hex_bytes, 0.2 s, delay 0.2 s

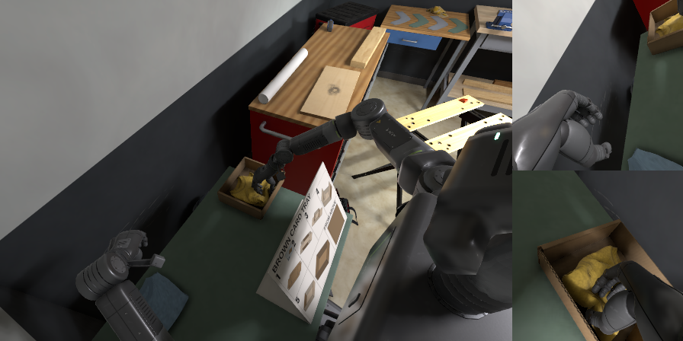R 20 853 610, 17 98 -9, -98 18 5, 28, tips 15 26 124, 21 68 125, 5 69 125, -13 69 122, -27 69 109. L -355 700 282, -11 99 8, 20 10 -98, 39, tips 15 -20 124, 21 -74 125, 4 -74 125, -12 -75 122, -27 -77 109. Base. Camera 1689, -2 76 65, 100 2 0

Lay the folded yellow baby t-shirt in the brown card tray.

8037F07A4800800800AC88008008008008008007F47F3802800800800800800800800800800800800800962800800800800800800800800800800800800800800800800800800
